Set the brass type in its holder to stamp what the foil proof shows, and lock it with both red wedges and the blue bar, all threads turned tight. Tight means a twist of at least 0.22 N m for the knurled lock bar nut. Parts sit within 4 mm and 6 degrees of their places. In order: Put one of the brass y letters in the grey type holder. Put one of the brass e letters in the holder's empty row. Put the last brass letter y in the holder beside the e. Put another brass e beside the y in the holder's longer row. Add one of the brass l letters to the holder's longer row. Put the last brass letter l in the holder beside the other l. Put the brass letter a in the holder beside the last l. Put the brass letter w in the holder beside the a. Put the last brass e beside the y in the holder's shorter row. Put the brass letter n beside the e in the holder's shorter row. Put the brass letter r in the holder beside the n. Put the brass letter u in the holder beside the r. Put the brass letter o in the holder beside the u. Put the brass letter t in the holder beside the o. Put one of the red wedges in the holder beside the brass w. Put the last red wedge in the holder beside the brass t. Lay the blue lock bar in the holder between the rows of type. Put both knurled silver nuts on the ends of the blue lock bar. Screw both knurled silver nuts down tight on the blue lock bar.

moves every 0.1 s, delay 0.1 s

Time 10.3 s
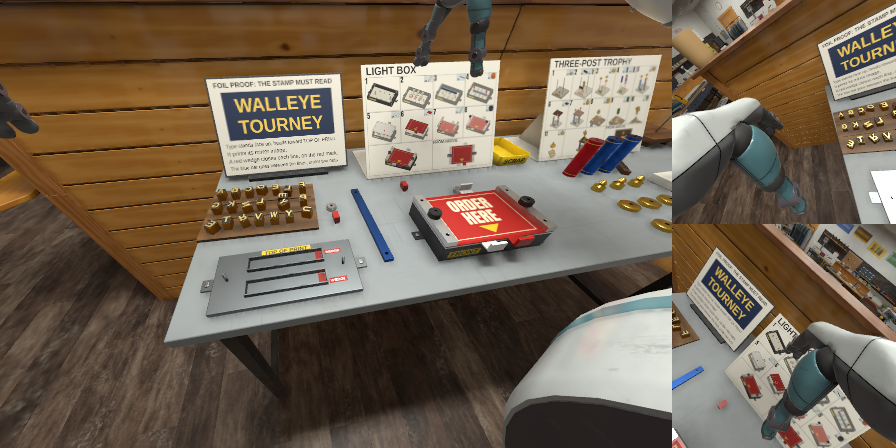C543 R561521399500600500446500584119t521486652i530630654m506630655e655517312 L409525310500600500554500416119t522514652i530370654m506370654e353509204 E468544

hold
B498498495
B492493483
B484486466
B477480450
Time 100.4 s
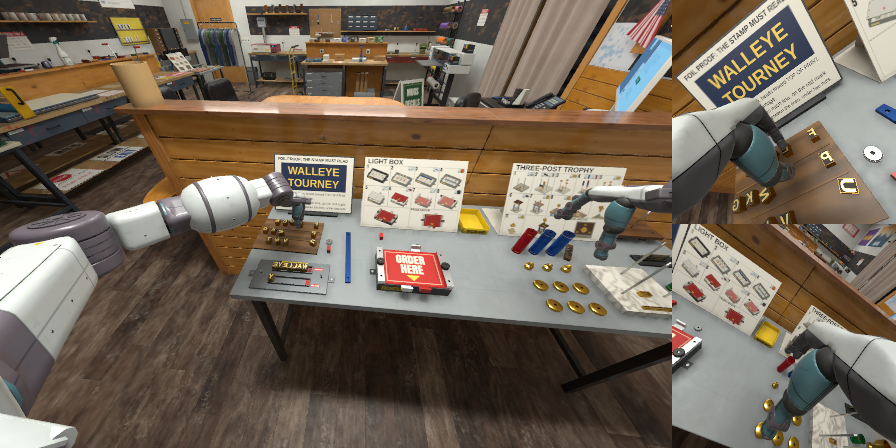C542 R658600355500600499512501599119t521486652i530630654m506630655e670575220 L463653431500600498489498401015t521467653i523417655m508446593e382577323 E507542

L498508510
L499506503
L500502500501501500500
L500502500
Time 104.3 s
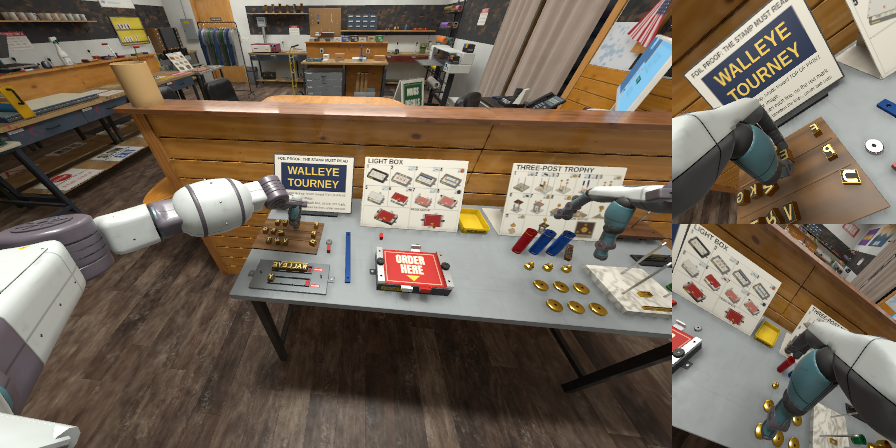C542 R658600355499600500512500599119t521486652i530630654m506630655e670575220 L460652423500600500490500401007t521462653i523423655m509446581e377577319 E507542

L489498436499499500500e465495468
L490500437499498500500i502514496m500498499e467495468
L490500437e470494468
L490503436498499500500e472494468
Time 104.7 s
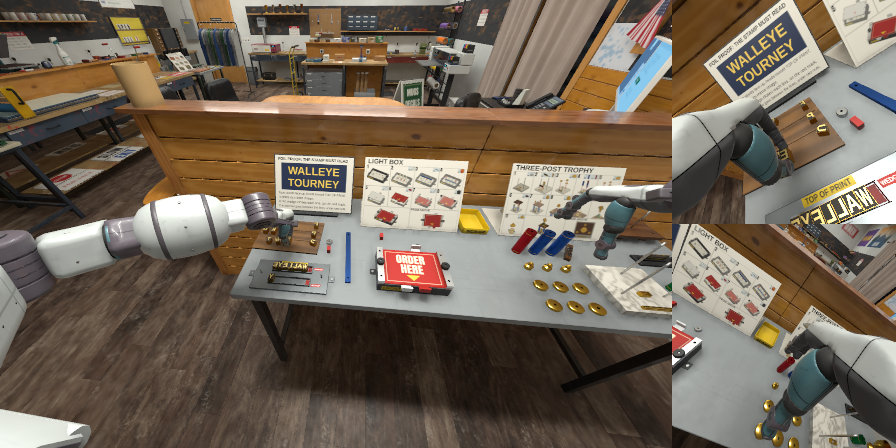C542 R658600355500600500512500599119t521486652i530630654m506630655e670575220 L456651398500600501492501400007t521461653i523423655m509445579e363575306 E507542

L489504437499499500500e474494467
L489507440e477495469
L491510451499499500500e483497475
L494512465e489499483
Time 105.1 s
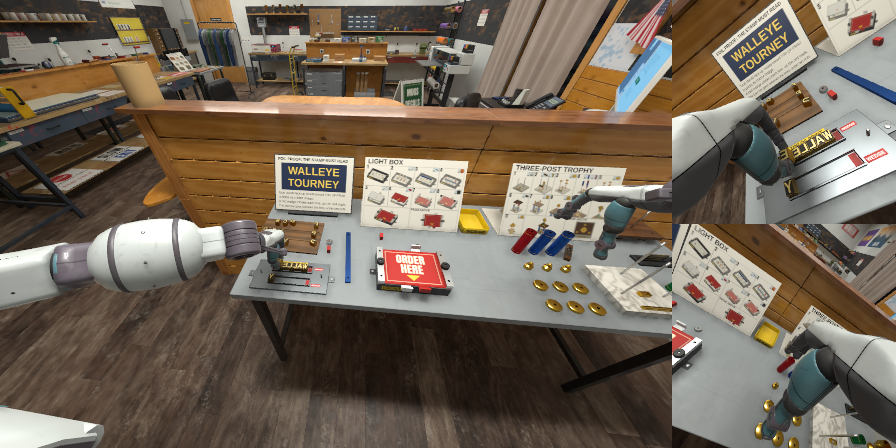C542 R658600356500600500512500599119t521486652i530630654m506630655e670575221 L452652373500600501493501400008t521461653i523423655m509444579e352573293 E507542

L498514482498499500500
L500514494
L500510500
L500505500
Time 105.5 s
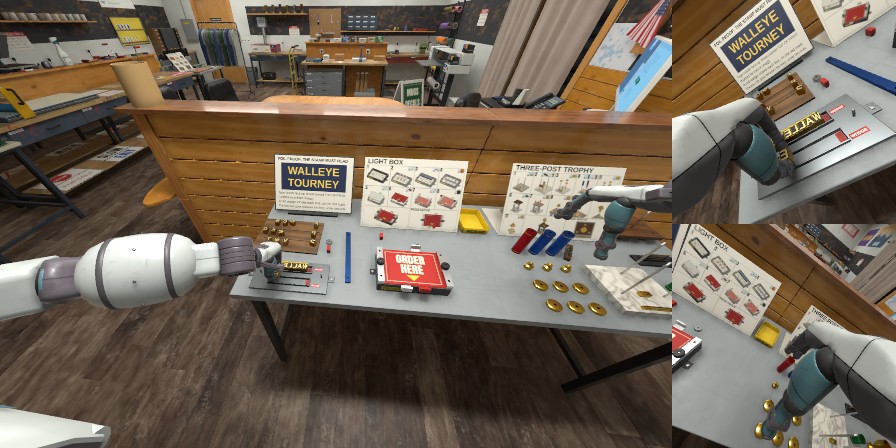C542 R658600355500600500512500599119t521486652i530630654m506630655e670575220 L450658366500600500494500400008t521461653i523423655m509444579e349573288 E507542

L500501500
hold
Lt503487497
hold
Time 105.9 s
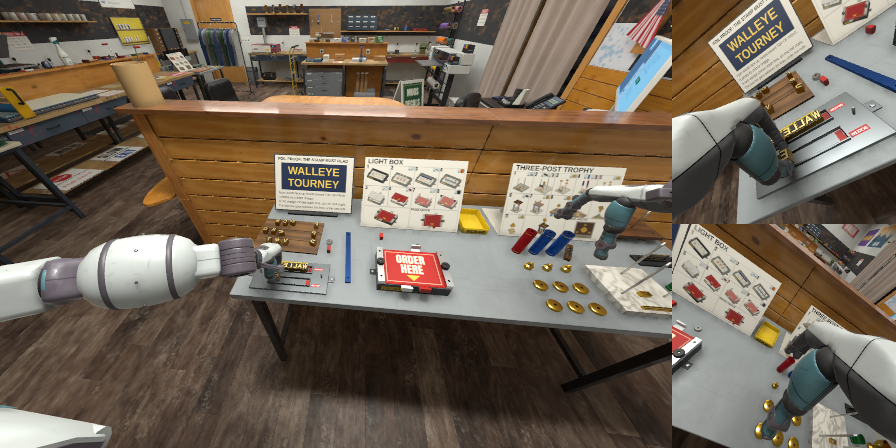C542 R658600355500600500512500599119t521486652i530630654m506630655e670575221 L451659366500600500494500400008t521461653i523423655m509444579e349574288 E507542

hold
L500500500
L500502500500498500500
L501503500
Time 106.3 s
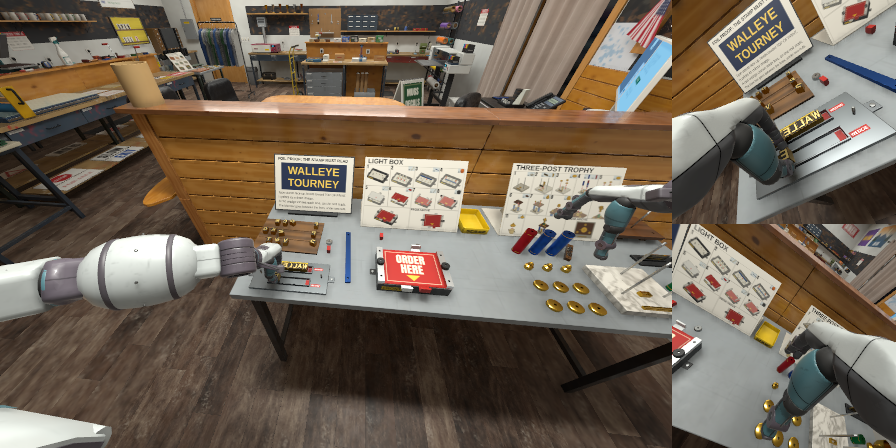C542 R658600355500600500512500599119t521486652i530630654m506630655e670575220 L450659366500600500494500400008t522462653i523423655m509444579e349574288 E507542

L501504501500498500500
L500505501
L499506500
L499505500
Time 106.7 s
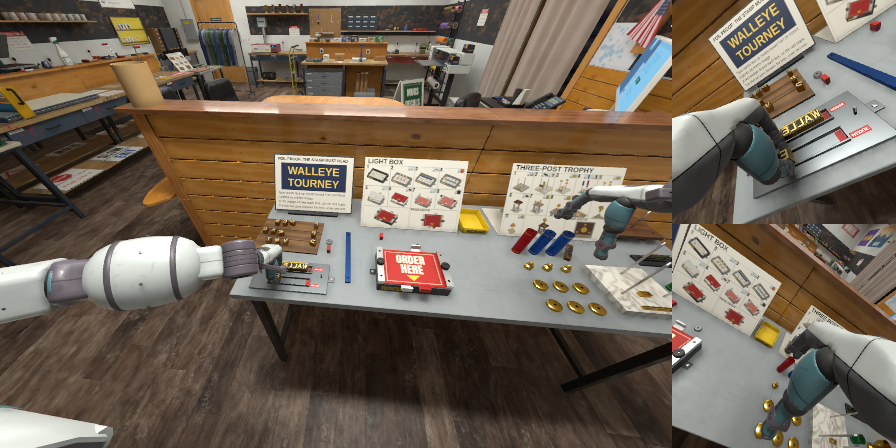C542 R658600355500600500512500599119t521486652i530630654m506630655e670575220 L451661366500600500497500400008t522462653i523423655m509444579e350575289 E507542

L498503500
L498502500
L497501500
L498501500
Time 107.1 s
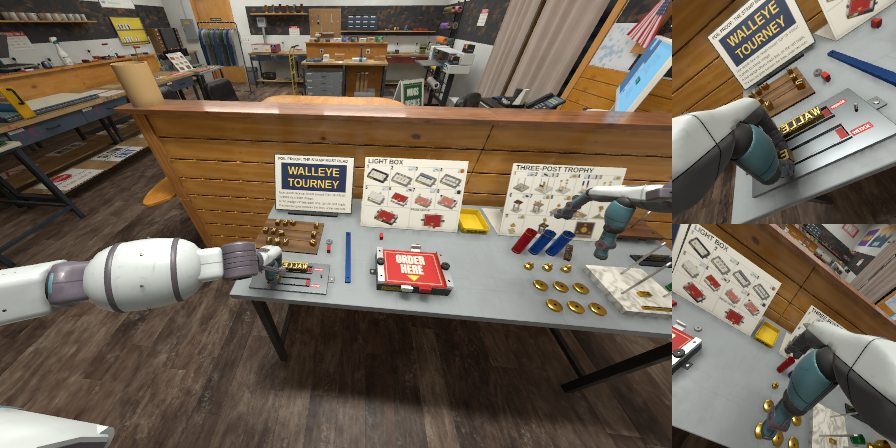C542 R658600355500600500512500599119t521486652i530630654m506630655e670575220 L450662366500600500497500400008t522462653i523423655m509444579e350576288 E507542

hold
Lt501491498i501509498
Lt500498500i500502500
Lt500501500i500499500
hold
Lt500501500i500499500
L500501500i500499500
Lt500504500i499496500
Li499496499
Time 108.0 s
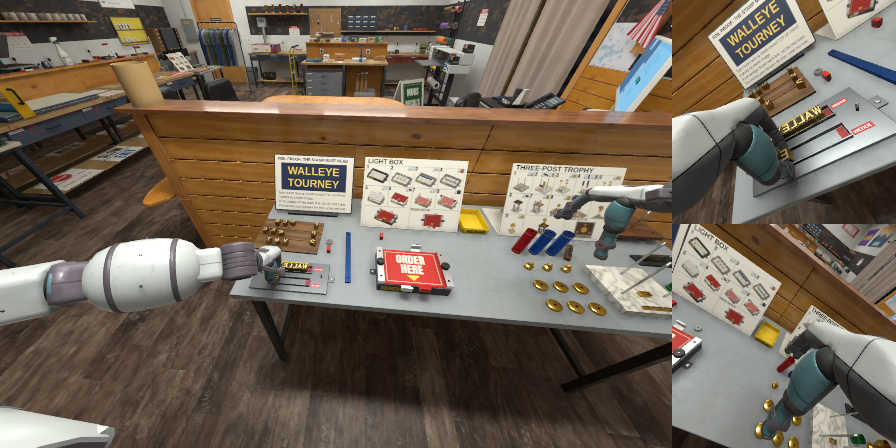C542 R658600355500600500512500599119t521486652i530630654m506630655e670575220 L450662366500600500497500400012t522464653i523421655m509444579e350576288 E507542

hold
Lt500501500m500501504
Lt500499500m500502508
Lm500502509
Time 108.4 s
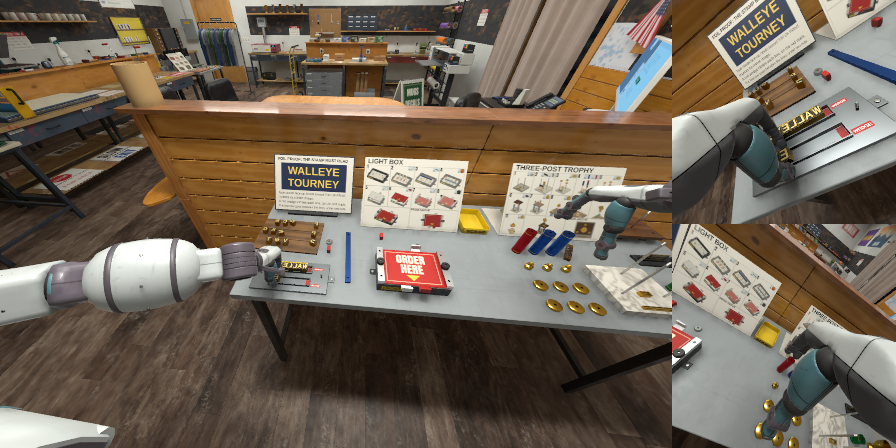C542 R658600355500600500512500599119t521486652i530630654m506630655e670575220 L450662366500600500497500400017t522468653i523417654m509444580e350576288 E507542

Lm500502506
Lm500501504
Lm500500503
L500498500m500500503
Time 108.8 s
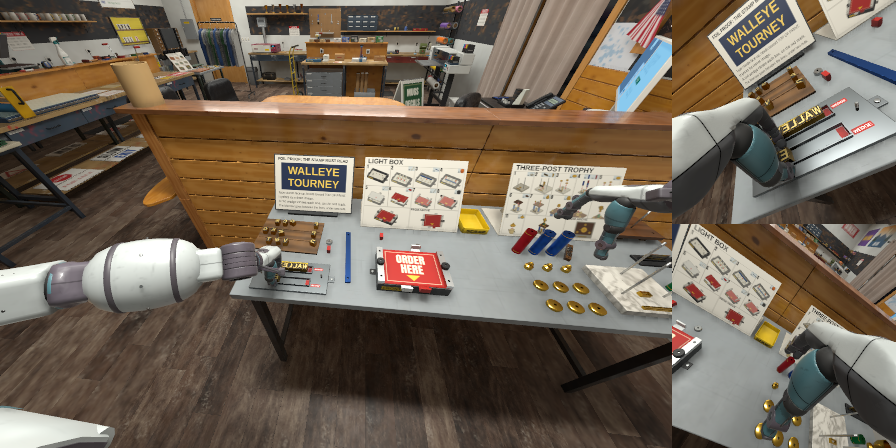C542 R658600355500600500512500599119t521486652i530630654m506630655e670575220 L450662366500600500497500400014t522467653i523417654m509447589e350576288 E507542

L500494500m500499502
L500488502501501500500m500499502
L499482506500504500500
L498480515500509500500
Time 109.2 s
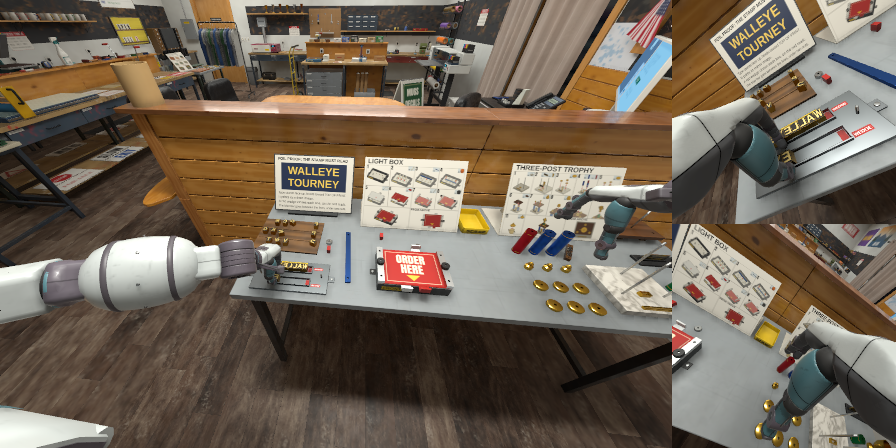C542 R658600355500600500512500599119t521486652i530630654m506630655e670575220 L450659367500600500496500400015t522467653i523417654m509446592e349575288 E507542

L497483533499520500500e499483506
L495488548499528500500e502482512
L494492553500530499500e505485515
L495496548500527499500m500500501e508489517
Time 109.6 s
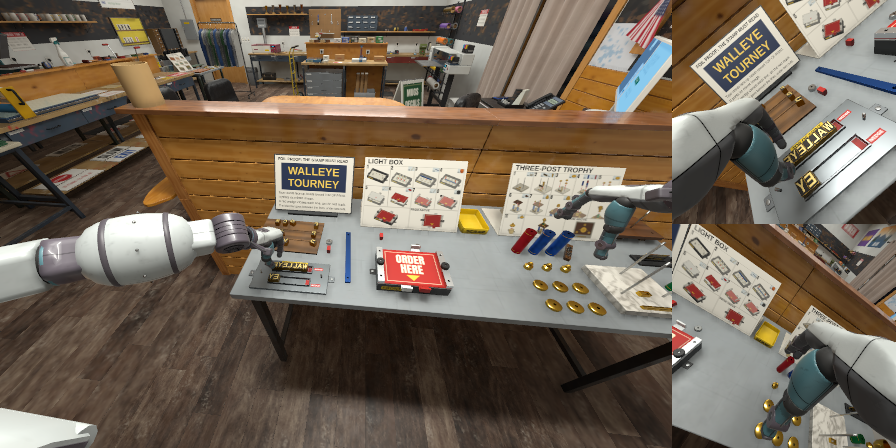C542 R658600355500600500512500599119t521486652i530630654m506630655e670575221 L448653381499600499466499406015t522467653i523417654m509446592e349569290 E507542

L495497544501525499500e512488522
L495497542501524499500e514489524
L495500540500523499500
L496501540500523499500
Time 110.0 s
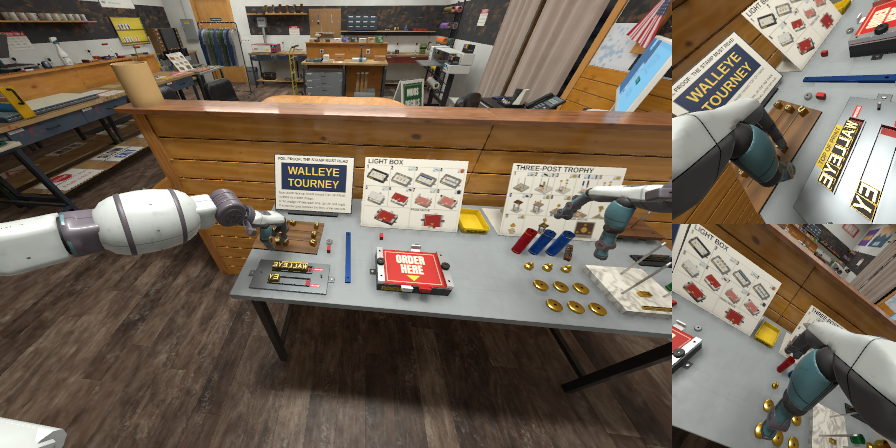C542 R658600355500600499512501599119t521486652i530630654m506630655e670575221 L446652398499600500435499424015t522467653i523417654m509446593e354564299 E507542

L496502540500523499500
L496504541500524499500
L496506540500524500500
L498508532501519500500
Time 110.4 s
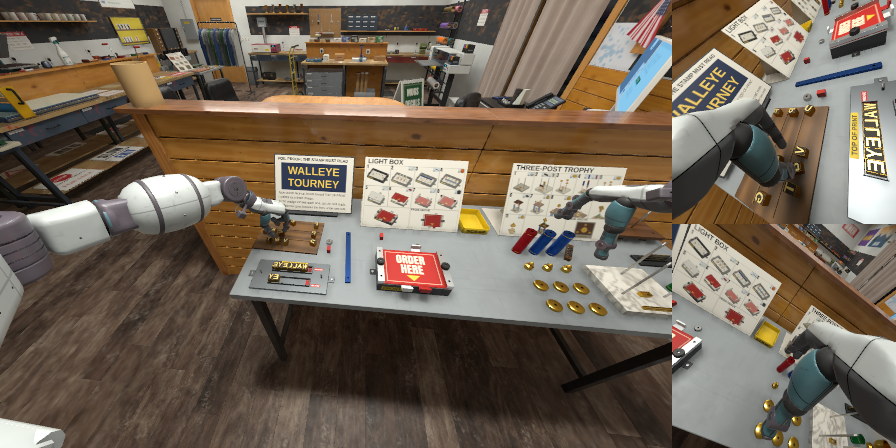C542 R658600355500600500512500599119t521486652i530630654m506630655e670575220 L444653415500600499414500449015t522466653i523417654m509446593e364568310 E507542

L499509522501513500500
L499508510
L500505504500502500500e507500505
hold
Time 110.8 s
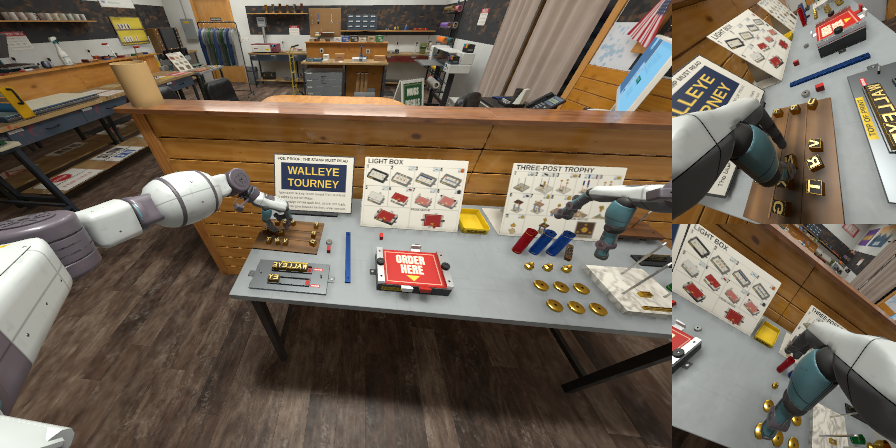C542 R658600355500600500512500599119t521486652i530630654m506630655e670575220 L444656422501600499407500463015t522466653i523417654m509446593e374574317 E507542

hold
L500502499500500501500
hold
hold
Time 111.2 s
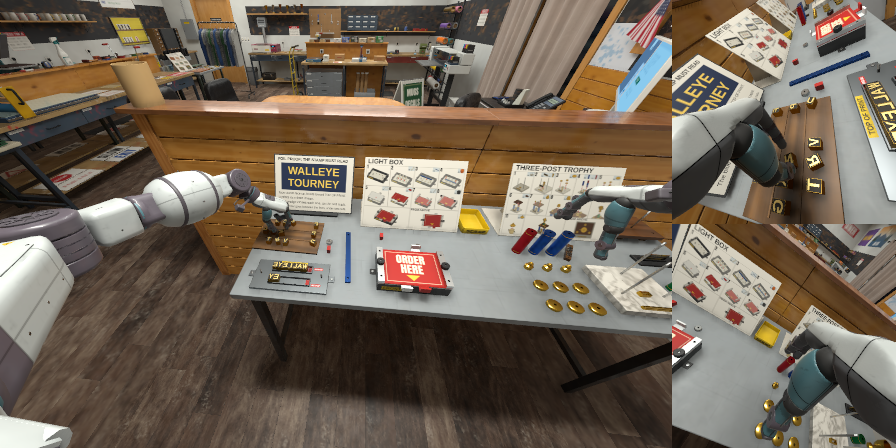C542 R658600355500600500512500599119t521486652i530630654m506630655e670575220 L444657423500600500407500464015t522466653i523417654m509446593e375573318 E507542

hold
hold
L500503500
L500505501
L501506500
